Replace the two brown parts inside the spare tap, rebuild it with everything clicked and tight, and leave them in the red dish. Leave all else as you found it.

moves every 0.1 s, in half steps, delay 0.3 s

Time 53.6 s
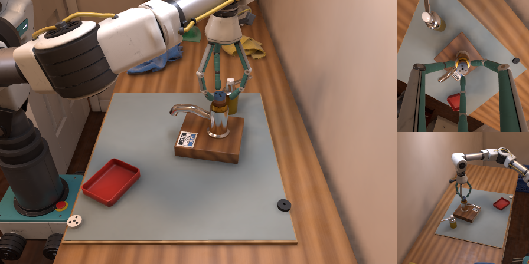C539 R515620430499600500513500401044t500471699i525514699m476514699e454561367

Rt500496502i503502502m498501502
Rt500501500i497499500m503498500
Rt500505499i492496498m509495497
Rt500507498i491495497
Rt500503499i495497498m506496498
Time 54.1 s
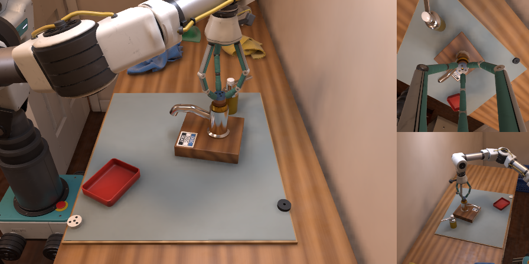C539 R515619430500600500513500401028t500478699i517509698m483510699e454561367

hold
Ri494498498m507496498
hold
Rt500504499
hold
Ri493497498
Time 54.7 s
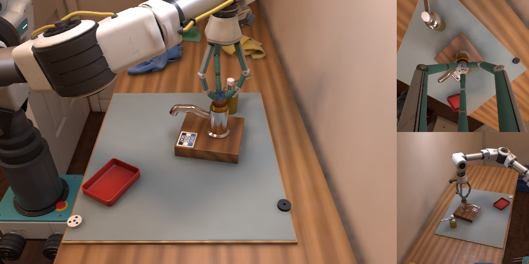C539 R515620430500600500513500401026t500479698i516509698m484509698e454561367

R498496503m508495497
R498484503t500504499i492497498
R497470501m509495497
R495452490t500505499
R489446472i492496498
R480464441m510495497
R470490410i491496497
R463524387e444524410
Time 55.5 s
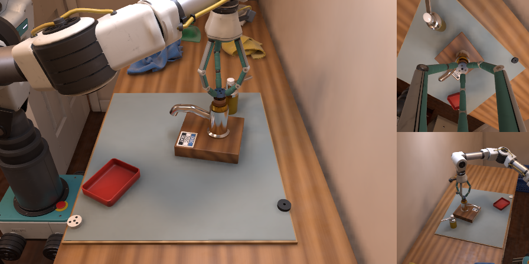C539 R514615430500600500513500401025t500479698i516509698m484509698e453559366

R461546379t500506499e437536404
R462570381t500506498e436544408
R465586392e440550417
R469606409
R474618426i490496497m511494497
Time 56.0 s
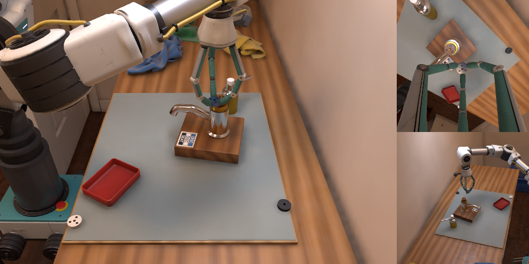C539 R510615414500600500513500401025t500479698i516508698m484509698e445561354

R479630445
R483634462
R488624477
R493606489
R495578497e499528495
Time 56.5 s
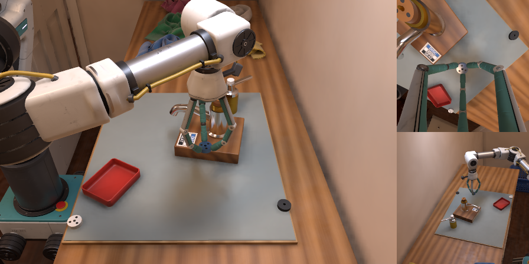C539 R505636396500600500513500401025t500480698i515509698m484509699e435571340

R496552500
R497528501
hold
hold
hold
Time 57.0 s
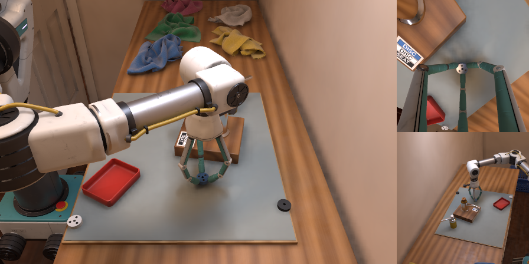C539 R503657392499600500513500401025t500480698i515509698m484509699e433579337

R499498502t500504499i493497498m508496497
R499496502t500501500i497499499m503499499
Rt500499500i501500500m499500500
R499490502t500499500i501501500m499501500
R498474503t500498500i502501500m499501500
R498450503t500498500i502501500m498501500
R500414507i503502500m497502500
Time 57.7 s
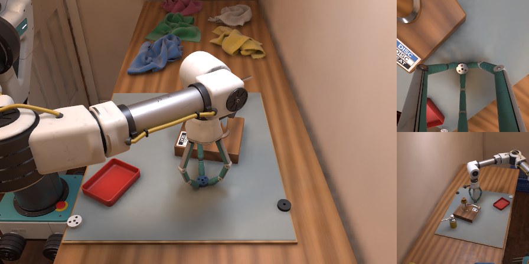C539 R503657392499600500513500401028t500478698i517509698m482510699e433579337

R502386513t500499501i504502501m496502501
R506366525t500498501i503502501
R508362537i502502501e524442533
R515364556
R519372572
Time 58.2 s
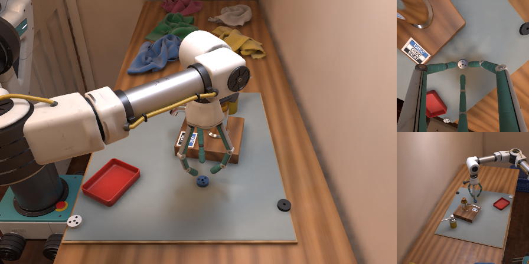C539 R504645393500600500513500401035t500476699i521511699m479512699e433576338

R524386592t500499501i501500500
R528402608
R533420620
R533438627
R531466619m499501500
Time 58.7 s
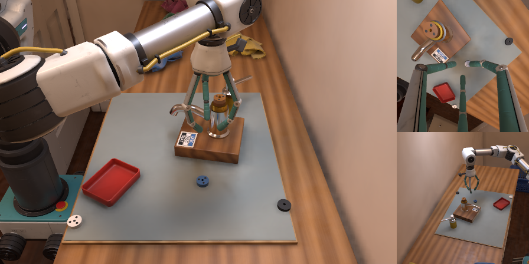C539 R508619407500600500513500401039t500474700i522513699m478513700e442563350

R527494603
R518522571e530504546
R509538540
R503534518
R499520506
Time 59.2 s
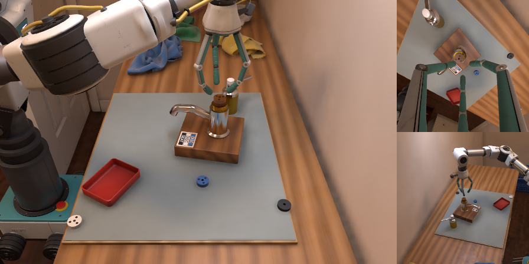C539 R514613429499600500513500401040t500474700i523513699m477513700e453558367

hold
hold
hold
R496508502
R496518502
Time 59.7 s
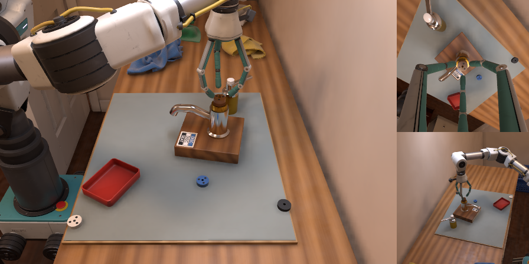C539 R515617430500600500513500401040t500474700i523513699m477513700e454560367

R496524502
R499526502
hold
hold
hold
hold
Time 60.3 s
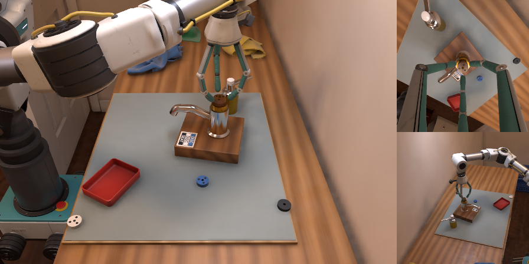C539 R514621431499600500513500401040t500474700i523513699m477513700e454561366

Rt500504500i498499500m503498500
Rt500506500i496498500m505497500
Rt500506500i496498500
R496498502t500506500i496498500m505497500
Rt500506500i496498500m505497500
Rt500501499i496498500m501500499
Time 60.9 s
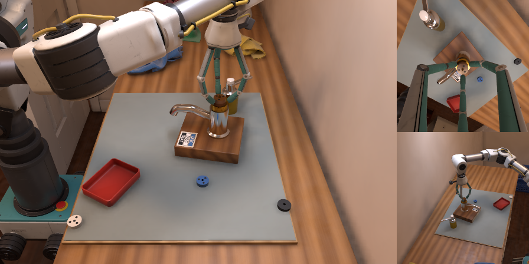C539 R515622431500600500513500401034t500477700i521512699m480512700e454562366

Rt500504498i497499499m504497498
Rt500508497i493496497m509494496
Rt500510497i491494496m512492496
Ri491494497
Rt500509498m510493497
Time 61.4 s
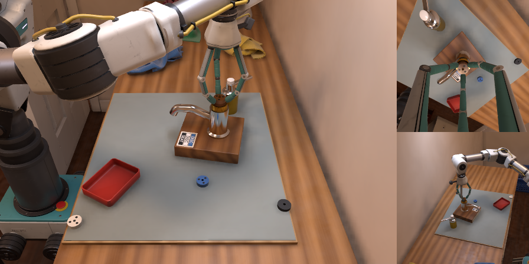C539 R514622431500600500513500401027t500481700i517510700m482511700e454562366

hold
hold
R499474502
R497452501
R484436495500498500500
